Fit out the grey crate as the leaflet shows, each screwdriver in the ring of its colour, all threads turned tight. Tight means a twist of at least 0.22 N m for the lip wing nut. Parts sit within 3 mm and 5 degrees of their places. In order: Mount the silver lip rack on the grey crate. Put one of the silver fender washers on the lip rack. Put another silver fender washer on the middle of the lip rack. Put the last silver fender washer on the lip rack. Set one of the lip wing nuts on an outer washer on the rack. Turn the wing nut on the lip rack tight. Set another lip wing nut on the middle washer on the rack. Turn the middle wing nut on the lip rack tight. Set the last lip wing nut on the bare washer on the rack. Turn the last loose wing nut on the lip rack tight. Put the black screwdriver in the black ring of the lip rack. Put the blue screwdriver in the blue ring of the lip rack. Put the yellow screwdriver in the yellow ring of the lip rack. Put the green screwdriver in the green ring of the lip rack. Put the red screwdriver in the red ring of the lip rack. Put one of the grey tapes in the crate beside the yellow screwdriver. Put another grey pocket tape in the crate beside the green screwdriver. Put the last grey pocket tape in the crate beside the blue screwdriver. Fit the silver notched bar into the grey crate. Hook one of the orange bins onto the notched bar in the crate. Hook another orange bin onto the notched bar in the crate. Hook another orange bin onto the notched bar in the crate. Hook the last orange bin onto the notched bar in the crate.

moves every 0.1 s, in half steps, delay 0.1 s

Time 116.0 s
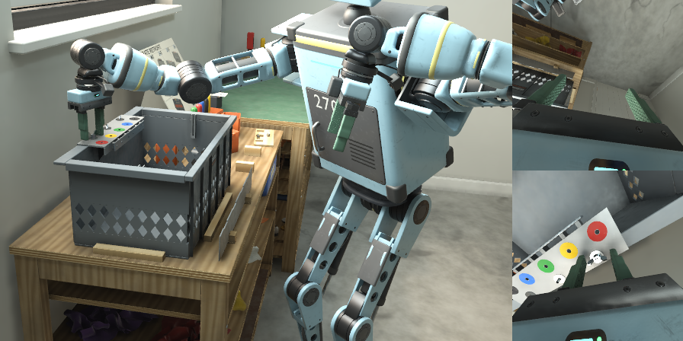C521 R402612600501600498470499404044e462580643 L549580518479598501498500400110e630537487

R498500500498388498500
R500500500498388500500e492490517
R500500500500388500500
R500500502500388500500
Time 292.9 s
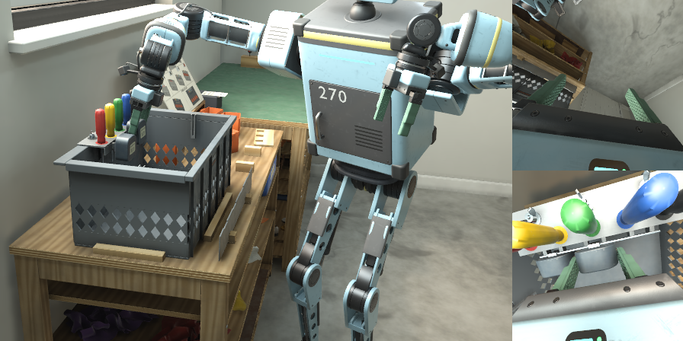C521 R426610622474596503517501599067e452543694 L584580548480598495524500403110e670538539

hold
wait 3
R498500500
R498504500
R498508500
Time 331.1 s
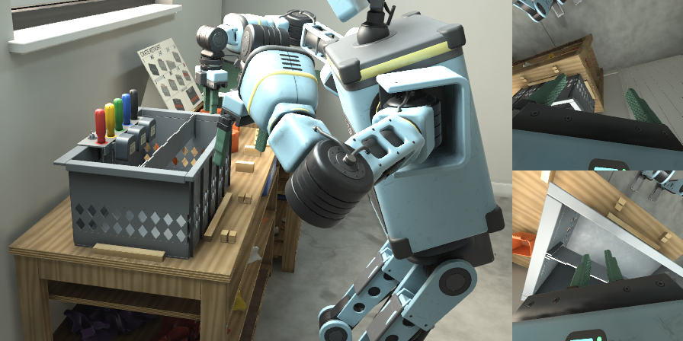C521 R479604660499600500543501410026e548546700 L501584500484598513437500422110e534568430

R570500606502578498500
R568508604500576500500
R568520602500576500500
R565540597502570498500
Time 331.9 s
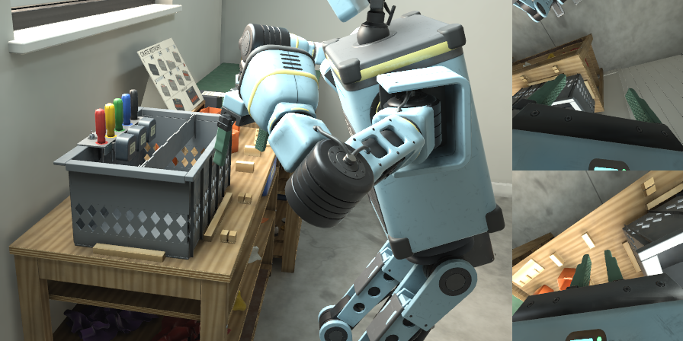C521 R506618700500600500447500415026e583570708 L501584500484598513437500422110e534568430

R522534533500512500500e526510499
R512518519e514506498
R505508507
hold
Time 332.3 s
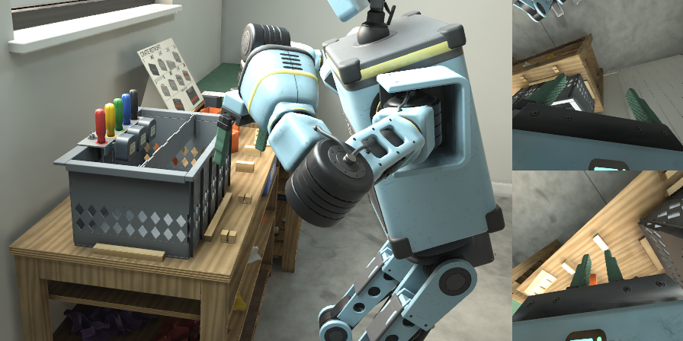C521 R510624706500600500440500420026e587572708 L501584500484598513437500422110e534567430

hold
hold
B500499501
B499496504
B497493508
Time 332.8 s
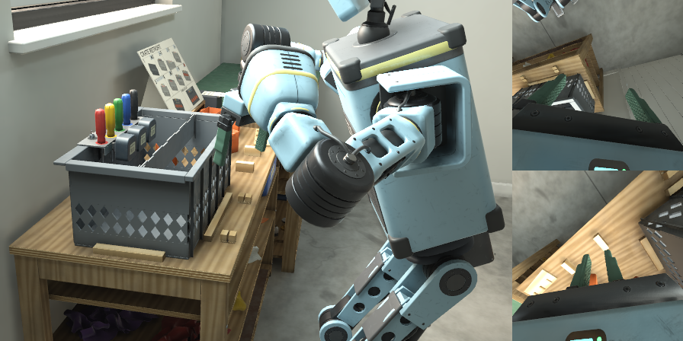C521 R510624706500600500441500419026e586572709 L502584500484598513438500422110e535568430

R500500502500502500500 B496490512
B495487515
R500500500500500500500 B494483519
B493480522
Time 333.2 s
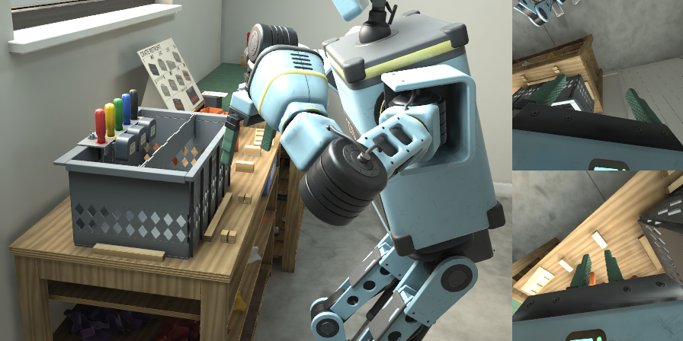C521 R506624708500600500443500418026e582571714 L506584502484598513441500420110e543568433

B492477525
B490474528
B490472532
B489470534
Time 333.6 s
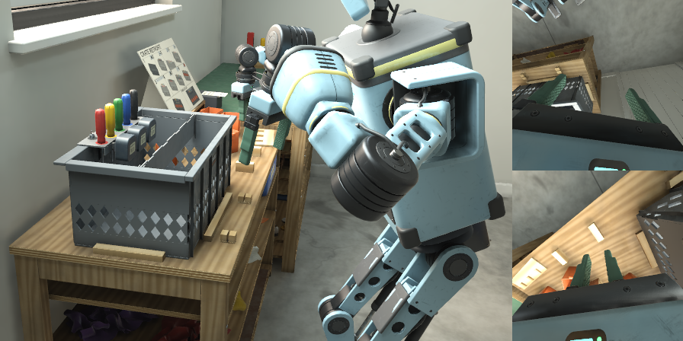C521 R499624711500600500450500413026e573571723 L514584505483598511447500415110e558568440

B489468536
B488466538
B488464540
B487463542
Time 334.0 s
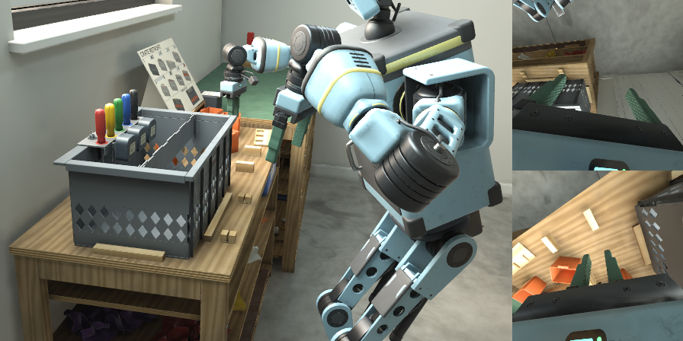C521 R487624713500600500460500408026e560571734 L526584511482598509457500410110e576568452

B487462543
B486461544
B486460544
B486459545
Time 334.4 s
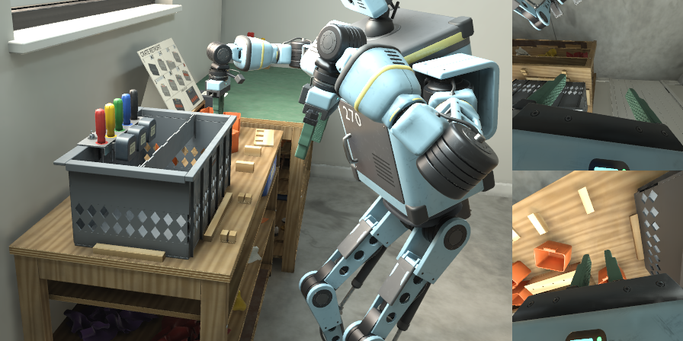C521 R474624715500600500472500404026e543571745 L539584519481598507469500405110e597568467

B487459545
B487460545
B487462543
B486462543
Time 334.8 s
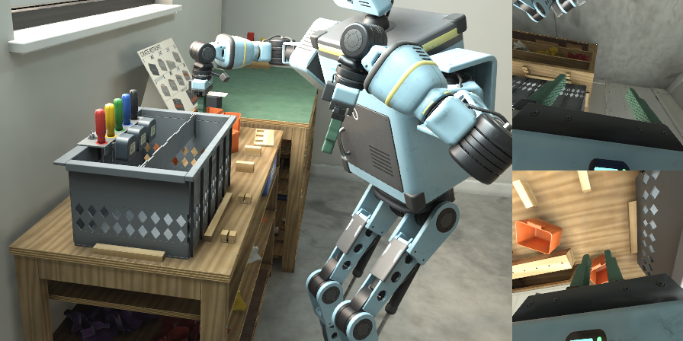C521 R460624715500600500486500401026e524571754 L550584530480598504482500402110e615568486

B487463541
B488464540
B488466538
B489468536
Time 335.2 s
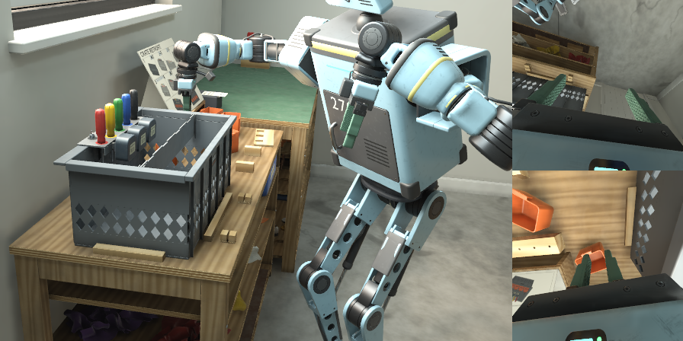C521 R447624714500600500498500400026e507571759 L560584541479598501494500400110e629568504

B489470534
B490472531
B491475528
B492478525
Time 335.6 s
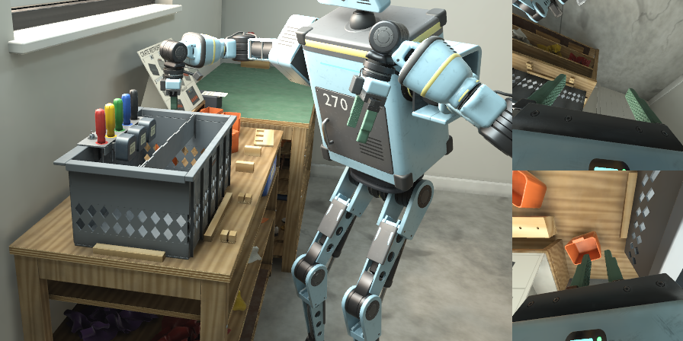C521 R438624711500600500508500400026e492571763 L567584550479598499504500400110e638568520

B493481522
B494483518
B495486515
B496490511
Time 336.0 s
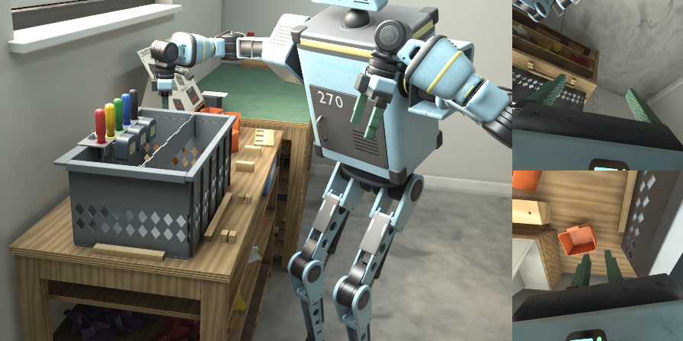C521 R431624709500600500514500401026e484571764 L570584556480598498511500401110e643568530

B497494508
B499497504
hold
hold
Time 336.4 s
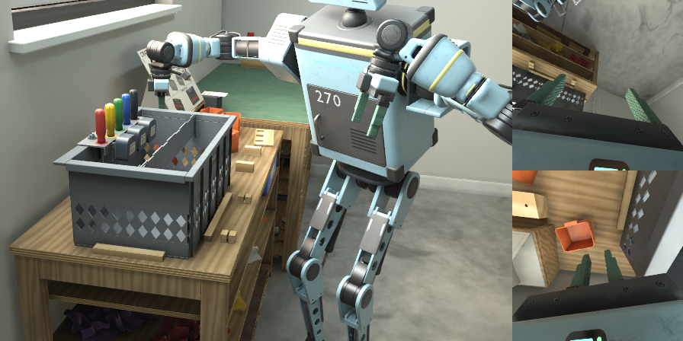C521 R430624708500600500516500401026e481571764 L571584558480598498513500401110e644568533

hold
hold
R505528507
R508560513500502500500
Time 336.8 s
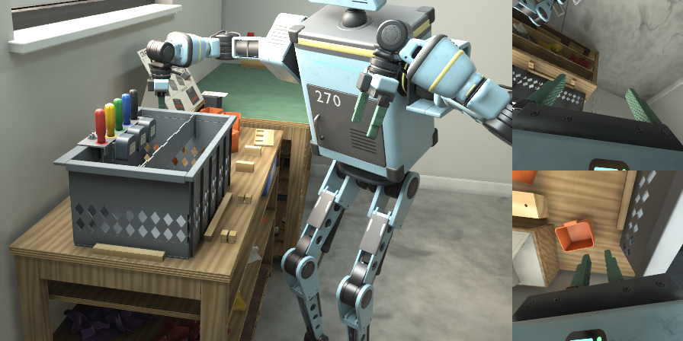C521 R429625708500600500516500401026e482572764 L571584558480598498512500401110e644568533

R508584517500504500500
R508588517498504500500
R508574513
R505550507
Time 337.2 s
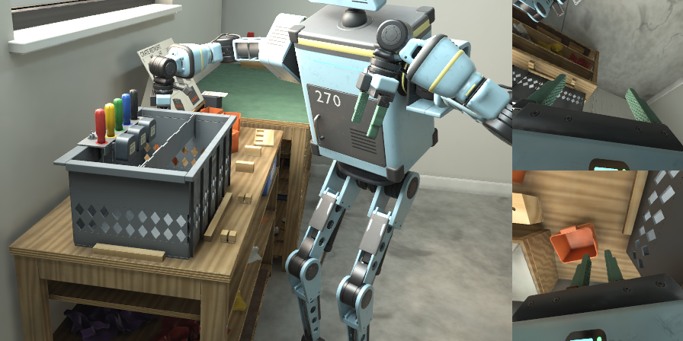C521 R431640711500600500514500401026e484574765 L571584558480598498512500401110e644568533

R502524502
hold
R500500500
hold
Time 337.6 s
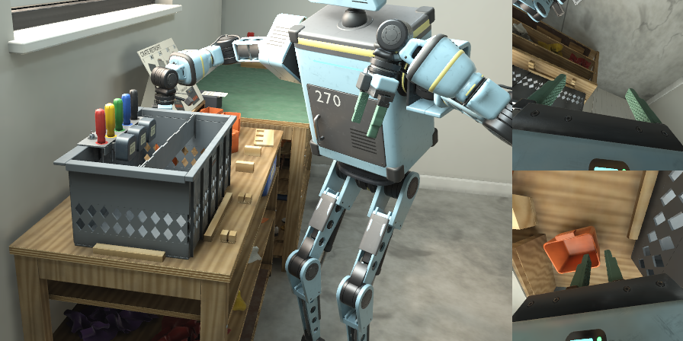C521 R432647712500600500514500401026e484574766 L571584558480598498512500401110e644568533

R500504500
R502522502
R504540503
R504546503
R502538502
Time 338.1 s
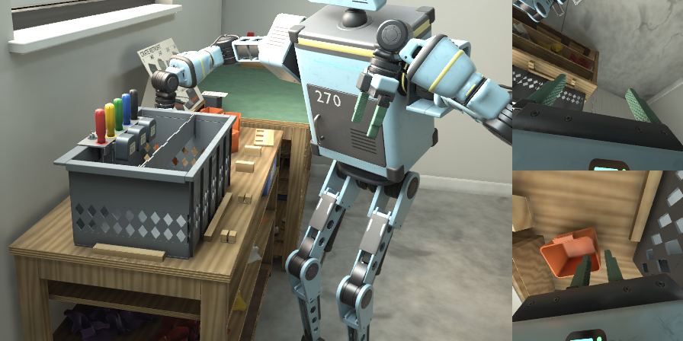C521 R432653712500600500514500401026e483574765 L571584558480598498512500401110e644568533

R500522502
R500508500
hold
R500500500500500500474
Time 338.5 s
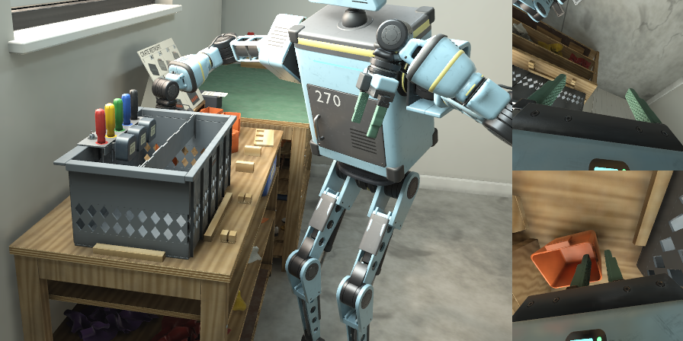C521 R432657712500600500514500401026e482573764 L571584558480598498512500401110e644568533

hold
hold
hold
hold
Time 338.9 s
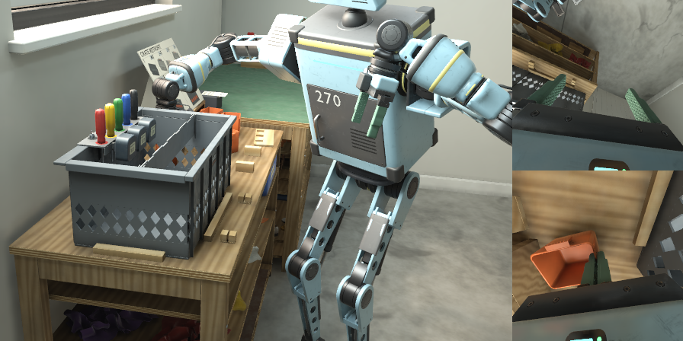C521 R432657712500600500514500401002e482573764 L571584558480598498512500401110e644568533

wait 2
Re502510500
R500498500e508522503
Re511526505
R498498502e513530504
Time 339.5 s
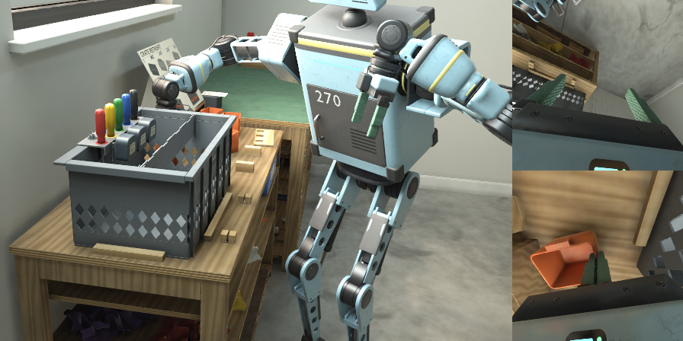C521 R432657712500600499514499401002e483577765 L571584558480598498512500401110e644567533

Re514538502
R498498500500500502500e516540502
Re516546498
Re518552496
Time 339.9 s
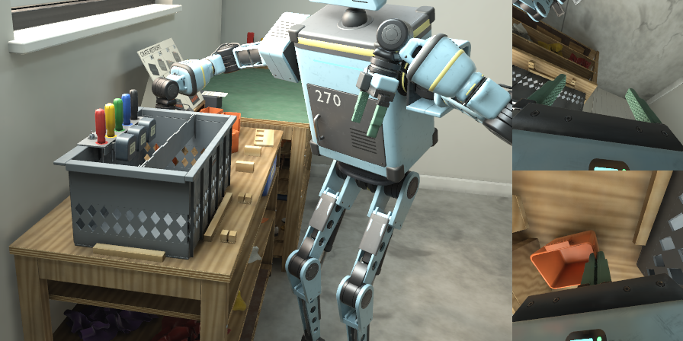C521 R432657713500600500514500401002e487586765 L571584558480598498512500401110e644568533

Re517554492
Re515548490
hold
R500498500
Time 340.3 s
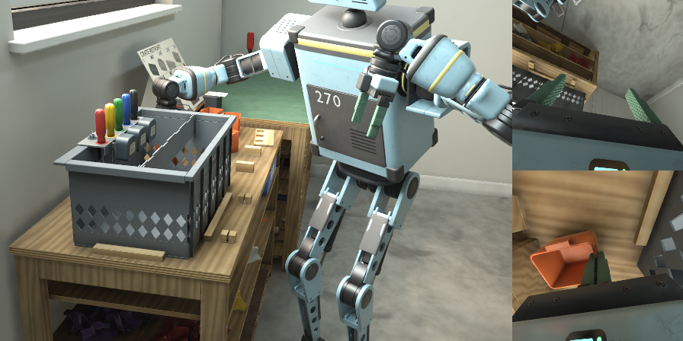C521 R432657713500600500514500401002e490595764 L571584558480598498512500401110e644568533

hold
hold
R500494500
R500468498
R500436498
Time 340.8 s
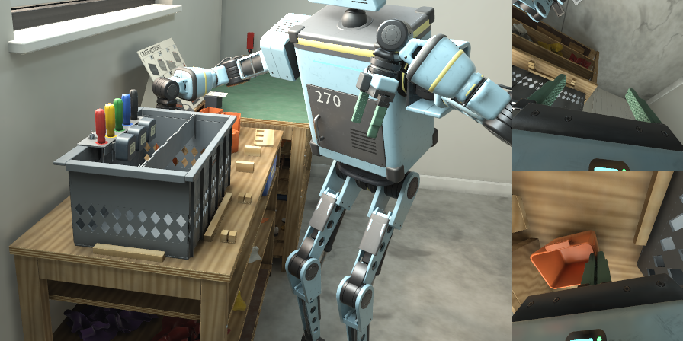C521 R432656713500600500514500401002e490594764 L571584558480598498512500401110e644568533

R501402496
R503378494
R508368487502498500500e478460499
R515368476502496500500e471444498
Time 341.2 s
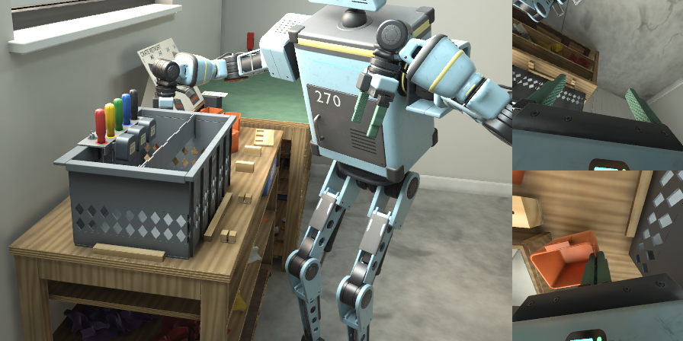C521 R433633712499600499514500401002e487588764 L571584558480598498512500401110e644568533

R520368467502492500500e467430496
R525372460500484498500e464430488
R530376454500474498500
R535382443502462498500
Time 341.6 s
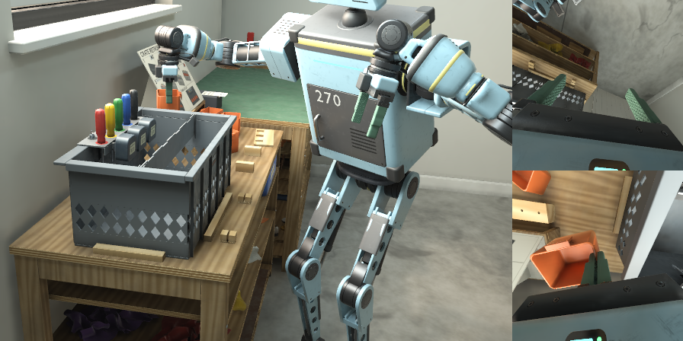C521 R437609706500600500521500402002e482578763 L571584558480598498512500401110e644567533

R545408424502440498500
R552432405502420498500
R555458392502406498500
R552474384500400498500
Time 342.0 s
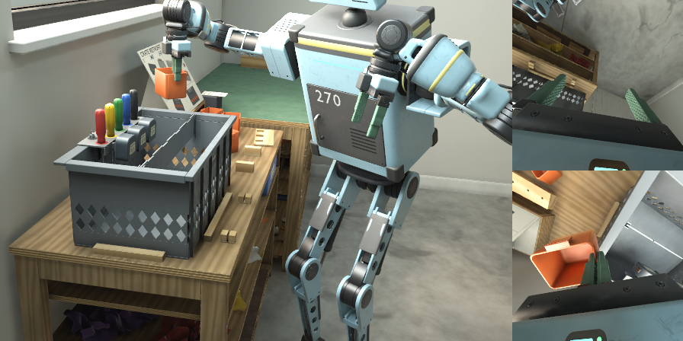C521 R448587687500600501566501425002e471554753 L571584558480598498512500401110e645567533

R546484383500398498500
R538488384500398498500e472416411
R527490384500396498500
R517494383500396498500
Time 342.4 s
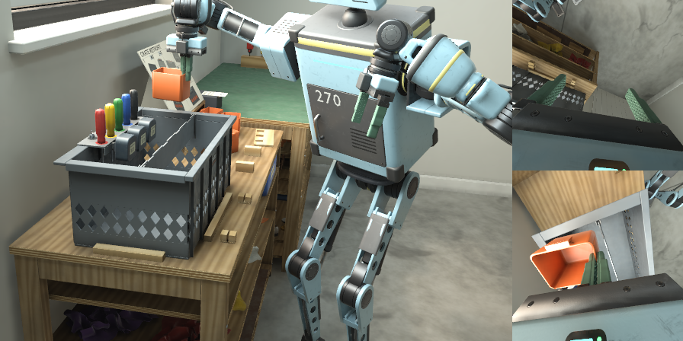C521 R457583662499600502600501491002e465535734 L571584558480598498512500401110e644568533

R507498384500396498500
R502504387500396498500
R492510388498398498500e483498395
R482514391498404500500e483516399
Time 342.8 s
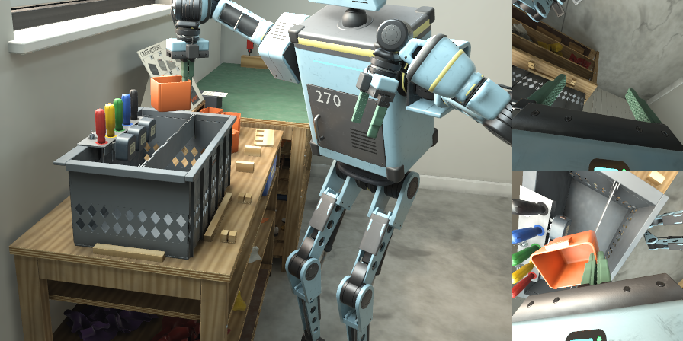C521 R459583638499600502578500563002e462528711 L571584558480598498513500401110e644567533

R478516404498420500500
R475514416498436500500
R478510436496458501500
R482508458498476500500
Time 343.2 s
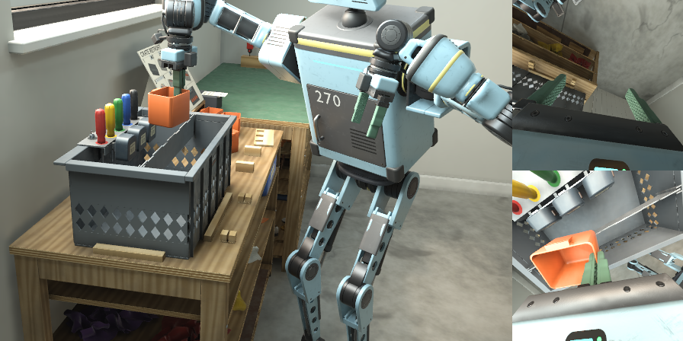C521 R454585619499600500533500594002e461530694 L571584558480598498513500401110e644568533

R489504477
hold
R498500500498500502500
hold
